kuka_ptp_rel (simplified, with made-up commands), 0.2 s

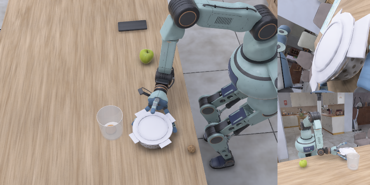R joints -9 53 111 116 84 6, 457 312 840, 29 96 -4, -2 -3 -100, 142, tips 0 -82 147, 89 51 136, -89 51 136. Torso joints 212. Camera 538 1136 2040, -2 -64 -77, -100 8 -4

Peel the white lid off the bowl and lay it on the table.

PTP_REL {A1 -1.21, A2 0.23, A3 -0.98, A4 1.10, A5 -0.63, A6 0.51}
